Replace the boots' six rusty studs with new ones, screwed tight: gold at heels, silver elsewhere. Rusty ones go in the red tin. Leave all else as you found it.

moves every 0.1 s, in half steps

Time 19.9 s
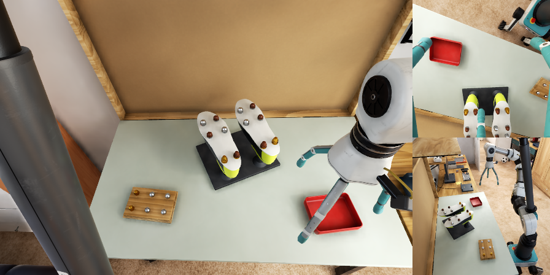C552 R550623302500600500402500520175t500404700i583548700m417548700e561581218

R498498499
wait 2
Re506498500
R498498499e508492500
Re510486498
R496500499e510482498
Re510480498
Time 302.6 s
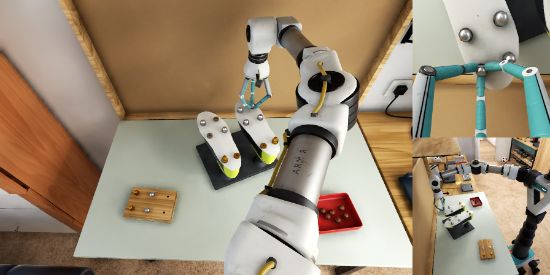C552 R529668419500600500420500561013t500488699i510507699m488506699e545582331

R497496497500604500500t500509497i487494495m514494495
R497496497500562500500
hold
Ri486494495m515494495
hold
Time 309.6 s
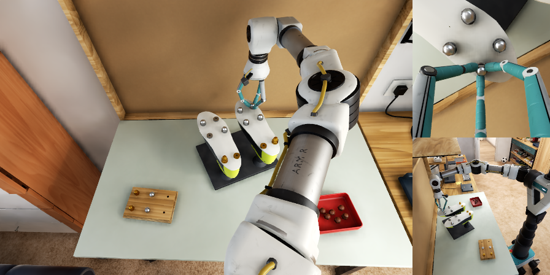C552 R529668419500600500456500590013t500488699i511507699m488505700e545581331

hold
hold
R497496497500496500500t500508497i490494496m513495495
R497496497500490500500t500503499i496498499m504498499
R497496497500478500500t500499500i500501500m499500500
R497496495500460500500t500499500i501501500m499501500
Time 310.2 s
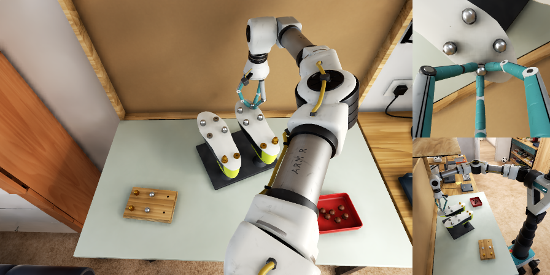C552 R529668419500600500453500588014t500487699i511508700m487505700e545581331

R497496497500428500500t500498500i502501500m499502500
R499496496500396500500t500498500i503501500m499502500
R499496496500374500500t500495500i504502500m496503500
R499498496500364500500t500495500m497503499
R499498496500360500500i502501500m499502499
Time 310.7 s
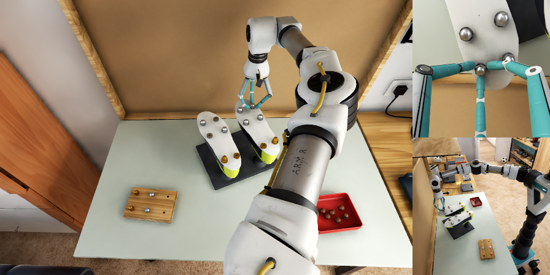C552 R529668419500600500409500541025t500481699i515510700m483509700e545582331

R499498496500358500500t500499500
R499498496500358500500t500501500
R497496497502358500500
R499496496502358500500i501499500e497502503
R499496496502358500500
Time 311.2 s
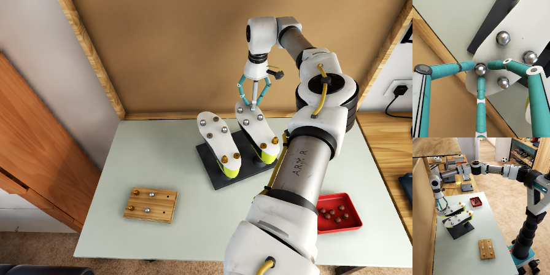C552 R529668419500600500414500449026t500481699i516510700m483510699e545583331

R497496497500356500500i501500500
R497496497500356500500
R497498497500358500500
R499496496500358500500
R499496494502358500500
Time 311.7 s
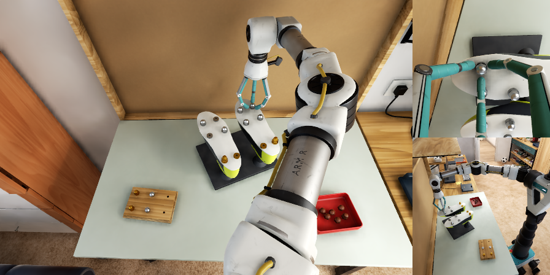C552 R529668419500600500492500400026t500481699i517510700m483510699e545583331

R499496496502358500500
R497496497500358500500
R497496497500358500500
R497498497500356500500
R497498497500362500500t500503500i497498500m503499500
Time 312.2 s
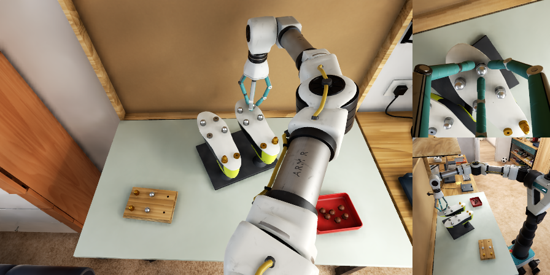C552 R529668419500600500577500436026t500481699i517510700m483510699e545584331

R499496496500384500500t500505500i495497500m504498500
R499496496500414500500t500505500m504498500
R499496496500444500500t500505500i495497500m504497500
R499496494500468500500t500505500i499500500m504497500
R499496494500490500500t500501500m504497500
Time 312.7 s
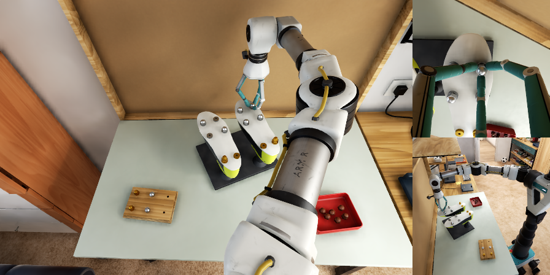C552 R529668419500600500599500489015t500487700i513508700m488507700e545584331

R497498497500514500500t500503499i495496498m504498499
R497498497502554500500t500507497i488492495m508496496e495496503
R497498497502592500500t500509497i487492495m509496496
R497496497500622500500t500508497m509495496
R499496496500636500500
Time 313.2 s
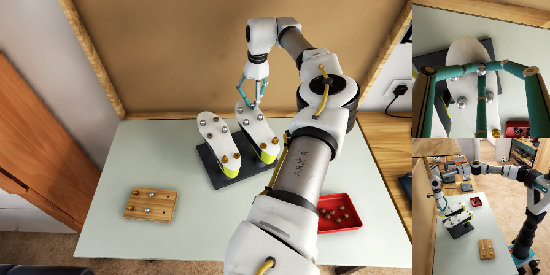C552 R529668419500600500589500454013t500488699i513507700m489507699e546583330

R499496496500640500500m508494497
R499496496500642500500
R499496496500642500500
R499496496500644500500
R497496495500644500500i489495496
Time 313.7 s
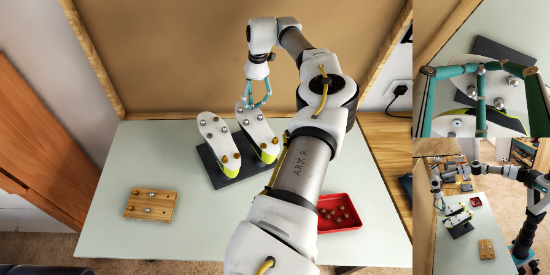C552 R529668419500600500514500401013t500487699i512506700m489506699e545583331

R497496495500644500500
R499496494500642500500
R499496494500636500500t500510497i487494495m510495496
R499496494500600500500i486493495m511495496
Rt500512496i485493495m513494495
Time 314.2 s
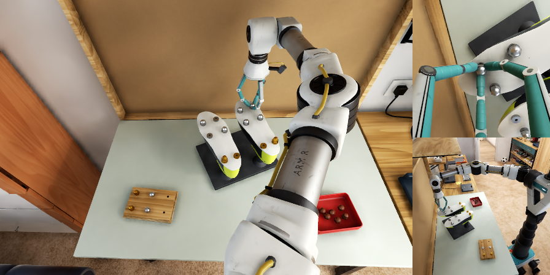C552 R529668419500600500430500428013t500487699i511506699m489506699e546583330

R497496495
R497496495500508500500i486493495
Ri487492495
hold
hold
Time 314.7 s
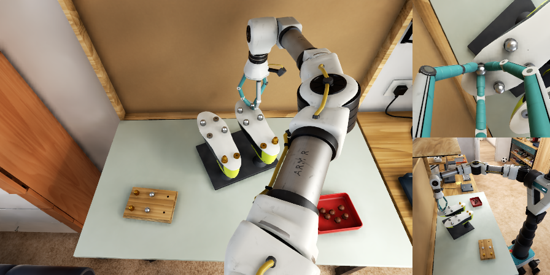C552 R529668419500600500423500437013t500487699i511506700m489506699e546583330

R497496495500520500500t500514495i484491493m516492493
R497496495500540500500t500517493i480488491m520490491
R497496495500558500500t500518493i479488491e491498506
R497496495500564500500m520489491
R497496495500566500500t500517494
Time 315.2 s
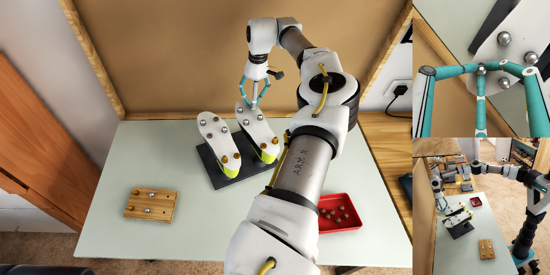C552 R529668419500600500408500462012t500488699i511506699m489506699e546582330

R497496495500568500500
R497496495500568500500
R497496495500568500500
R497496495500568500500
R496496493498568500500i477491490m518486491
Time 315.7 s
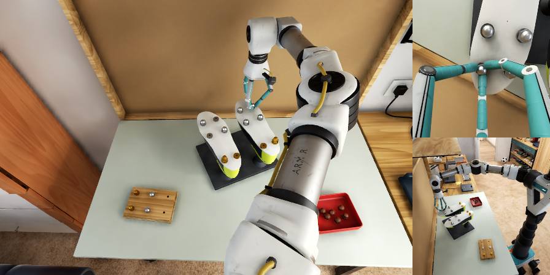C552 R529668419500600500400500507012t500488699i513503699m491508699e545582330

R496496493498568500500
R496496493500566500500i475494491m516484492
R496496493500548500500
R496496493500528500500i473496490m515482491
hold
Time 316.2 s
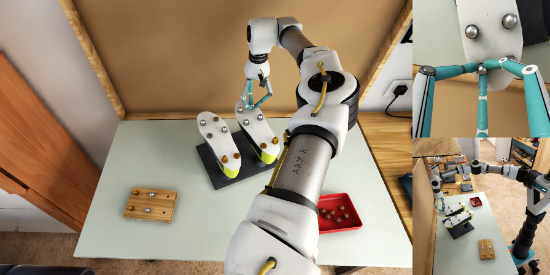C552 R529668419500600500408500540012t500488699i513503699m491508699e545582331

Ri473496490m514480491
hold
Rt501517494i472497490m514479491
R494496493500504500500t501518493i470497489m516478490
R494496493500520500500t501519493i469496488m517477489
R494496493500536500500t501519493i468497488
R494496493500534500500t501520493m516476489
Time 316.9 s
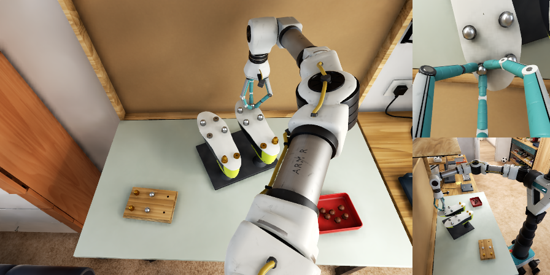C552 R529668419500600500412500547013t500488699i513503699m491509699e545582331

hold
Rt501520492i468499488m515473488
Rt501520492i473502490m518472488
hold
hold
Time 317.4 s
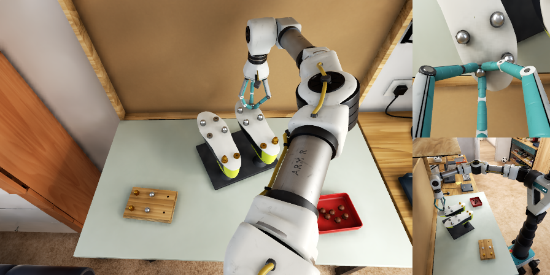C552 R528668418500600500417500556011t500488698i509502698m488509699e545582330

R500494500500492500500t500510497i488499496m511488495
R500494500500480500500t500499500i500499500m500499500
R500496500500468500500i501500500m499500500
R500496500500462500500t500499500i501501500m498500500
R500494498502464500500t500499500m498501500
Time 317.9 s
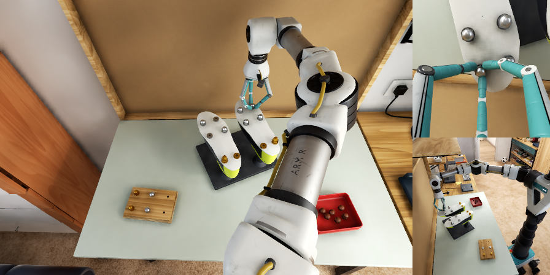C552 R529668418500600500409500542017t500485699i512503699m486510699e545582331

R500490498502470500500t500498500i501502500m497501500
R497484497t500498499i501502499
R495474495500488500500t500498499i501502499m499500500
R484460486500488500500t500500499
R469448475500480500500t500500501i503503500
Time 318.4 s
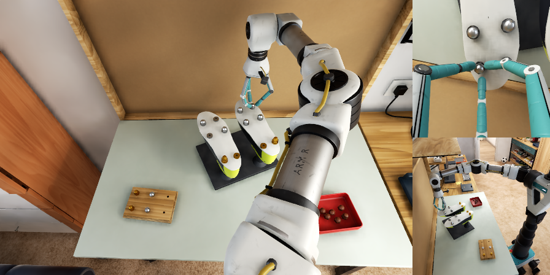C552 R528664418500600500405500531021t500483698i514505698m484511699e546581330

R443444455500464500500t500499501i503503501m500499500
R418450436500448500500i503503501e526464479
R397464421500438500500i501502501
R387476413500430500500
R382486408498428500500i500501500
